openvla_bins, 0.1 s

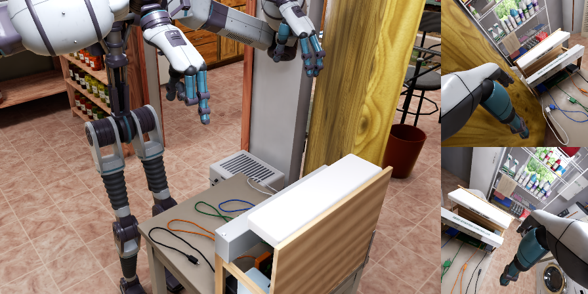R -72 -91 837, 0 85 53, 60 43 -68, 83, tips 21 -14 152, 22 125 154, 8 54 99. L 217 -246 1132, 0 85 53, -60 -43 68, 119, tips 21 13 152, 30 -130 154, 6 -130 154. Camera 873, 0 -85 -53

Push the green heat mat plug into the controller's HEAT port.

128 128 128 128 128 128 176 128 128 128 127 124 129 127 129 127 128 128 128 128 128 128 255 128 128 128 128 128 128 128 128 128
